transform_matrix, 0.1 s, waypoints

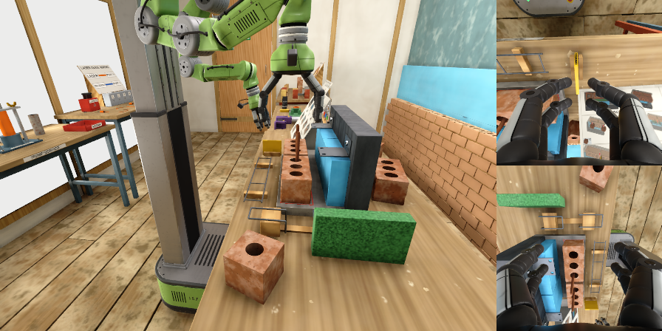R 413 -377 1048, 0 0 -100, -100 -2 0, 106, tips 18 -61 146, 18 61 147, -18 61 147, -18 -61 147. L 297 159 887, 31 2 -95, 5 100 4, 23, tips 18 20 147, 18 -19 146, -18 -19 146, -18 19 146. Base. Camera 411 -947 1167, -16 90 -40, 99 16 -3
right matrix: 0.017 -1.000 -0.001 0.413 -1.000 -0.017 0.002 -0.377 -0.002 0.001 -1.000 1.048; gripper: 0.106; thumb: 0.018 -0.061 0.146; index: 0.018 0.061 0.147; middle: -0.018 0.061 0.147; ring: -0.018 -0.061 0.147
left matrix: -0.951 0.052 0.306 0.297 0.062 0.998 0.021 0.159 -0.304 0.039 -0.952 0.887; gripper: 0.023; thumb: 0.018 0.020 0.147; index: 0.018 -0.019 0.146; middle: -0.018 -0.019 0.146; ring: -0.018 0.019 0.146
base: 0.000 0.000 0.000

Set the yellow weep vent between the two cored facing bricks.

right matrix: 0.017 -1.000 -0.004 0.413 -1.000 -0.017 0.000 -0.377 0.000 0.004 -1.000 1.049; gripper: 0.107; thumb: 0.018 -0.062 0.147
left matrix: -0.939 0.008 0.344 0.281 0.010 1.000 0.004 0.156 -0.344 0.007 -0.939 0.861; gripper: 0.024; index: 0.018 -0.020 0.147; middle: -0.018 -0.020 0.147; ring: -0.018 0.020 0.147
base: 0.000 0.001 0.000
